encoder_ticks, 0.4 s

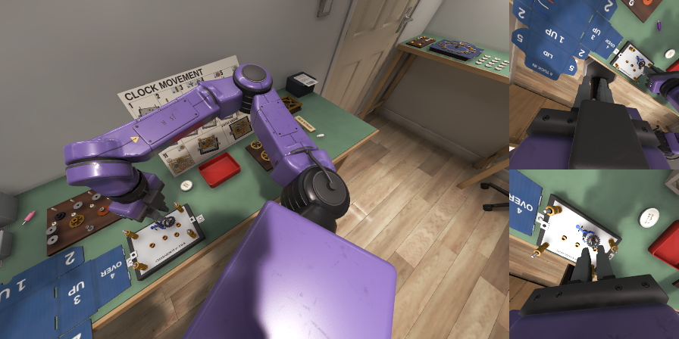R joints 107 39 86 120 69 109 27, 389 -80 103, 0 -1 -100, 32 -95 1, 14. L joints 157 36 58 99 2 -121 92, 406 156 316, 0 1 -100, 0 -100 -1, 18. Torso joints 673. Base. Head -59 54. Camera 88 -63 529, 30 -50 -81, -86 -52 0
3264,2488,3029,3410,2838,3289,2354,14,3830,2461,2705,3177,2070,676,3093,18,673,0,0,2048,1378,2662

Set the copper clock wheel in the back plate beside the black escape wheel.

3328,2614,3048,3460,2862,3369,2248,14,3830,2460,2706,3176,2071,676,3093,18,673,0,0,2048,1378,2662
